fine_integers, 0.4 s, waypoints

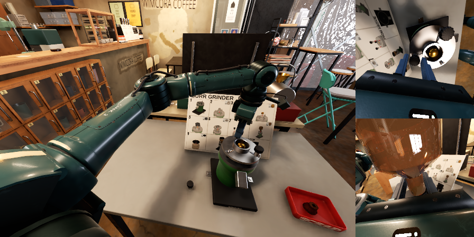R 478 -300 312, 17 98 1, 98 -17 0, 42. L 532 13 218, 0 0 -100, -99 12 0, 33. Base. Head 29 35. Camera 107 43 525, 72 39 -57, 48 -88 0
47812,-30035,31160,-13312,-11204,-13426,4171,53211,1349,21788,-20793,23514,-21,3290,0,0,0,5008,6057

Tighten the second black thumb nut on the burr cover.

47804,-30057,31278,-13296,-11194,-13444,3182,53251,1315,21963,-28909,12258,-21,3290,1,4,1,4993,6048
